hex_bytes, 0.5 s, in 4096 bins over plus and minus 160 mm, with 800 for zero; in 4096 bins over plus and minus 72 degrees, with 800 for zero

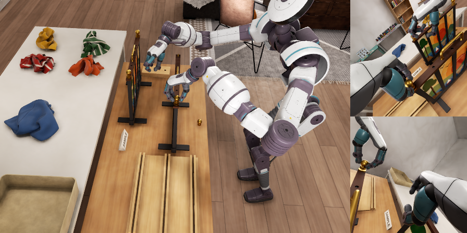R -83 1046 1497, -24 91 -34, -53 -42 -74, 22, tips 24 29 134, 25 88 135, 9 54 93. L 52 1054 1291, 1 100 -1, 96 -1 -28, 19, tips 21 -38 153, 34 -78 154, 9 -76 154. Base. Camera 1453, 3 67 74, 100 -4 0

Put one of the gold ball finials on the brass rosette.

800800800800800800D148008008008008008008008008008077F380280F7FCD04F6F800800800800800800800800800800800800
